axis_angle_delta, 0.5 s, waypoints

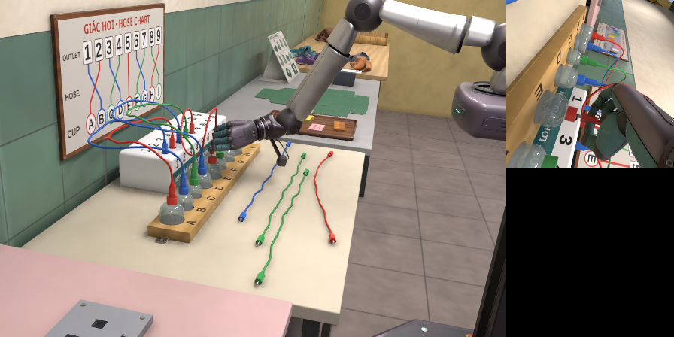R 770 83 106, 94 -1 -35, 7 99 16, 2, tips 16 34 107, 18 57 108, 6 45 63, -11 43 55, -22 42 50. Base. Camera 368 1385 566, 19 -92 -35, -97 -23 6

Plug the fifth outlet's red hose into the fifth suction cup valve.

position: 0.0 0.0 -0.4; rotation: 0.61 -0.32 -0.72 0.3; gripper: 0.0; thumb: 0.3 1.7 -0.9; index: 0.3 -1.5 -0.9; middle: 0.0 0.0 0.0; ring: 0.1 0.0 0.0; little: 0.1 -0.1 0.1
base: 0.0 0.0 0.0
